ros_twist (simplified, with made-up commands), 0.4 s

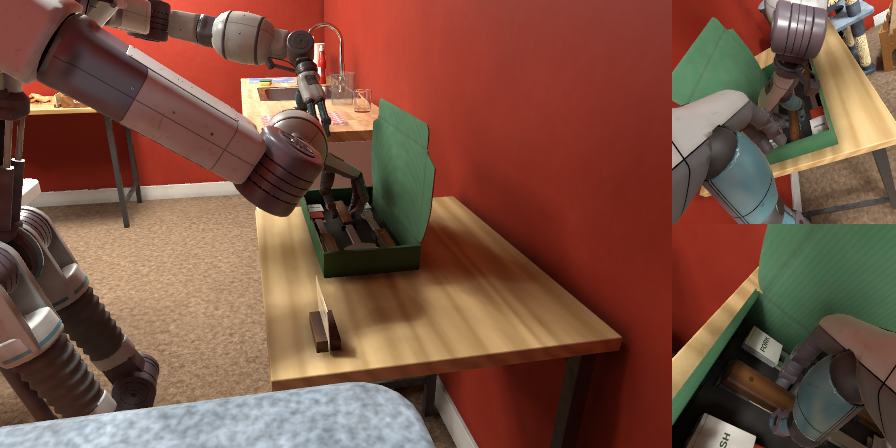R 601 271 27, 3 -14 -99, 100 -6 4, 22, tips 20 34 153, 29 76 155, 5 78 154. L 546 497 190, 0 0 -100, -26 96 0, 93, tips 22 -1 153, 30 -115 155, 5 -115 155. Base. Camera 378 -942 502, 15 91 -38, 99 -17 -1

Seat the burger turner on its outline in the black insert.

right_twist: {linear: {x: 0.000, y: 0.000, z: 0.017}, angular: {x: 0.01, y: -0.09, z: 0.00}}
right_gripper: {position: 0.009}
right_thumb: {thumb_x: -0.007, thumb_y: -0.081, thumb_z: 0.027}
right_index: {index_x: 0.000, index_y: 0.059, index_z: 0.023}
right_middle: {middle_x: -0.002, middle_y: 0.027, middle_z: 0.010}
left_twist: {linear: {x: 0.000, y: 0.000, z: 0.000}, angular: {x: 0.00, y: 0.00, z: 0.00}}
left_gripper: {position: 0.093}
left_thumb: {thumb_x: 0.000, thumb_y: 0.000, thumb_z: 0.000}
left_index: {index_x: 0.000, index_y: 0.000, index_z: 0.000}
left_middle: {middle_x: 0.000, middle_y: 0.000, middle_z: 0.000}
cmd_vel: {linear: {x: 0.000, y: 0.000}, angular: {z: 0.000}}
